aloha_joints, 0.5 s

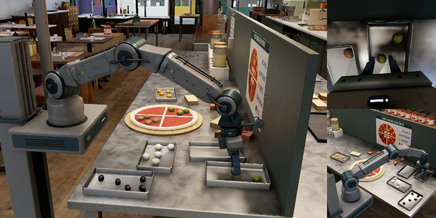R joints 26 61 10 57 -5 53 -23, 732 -241 31, 18 1 -98, 7 -100 0, 40. Torso joints 557. Base. Camera 607 -1195 564, -11 94 -34, 99 12 0
[0.447, 1.068, 0.175, 0.988, -0.092, 0.932, -0.400, 0.36, 0.557, 0.000, 0.000, 0.000]

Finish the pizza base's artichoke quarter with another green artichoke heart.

[0.447, 1.078, 0.174, 0.989, -0.093, 0.921, -0.400, 0.36, 0.557, 0.000, 0.000, 0.000]
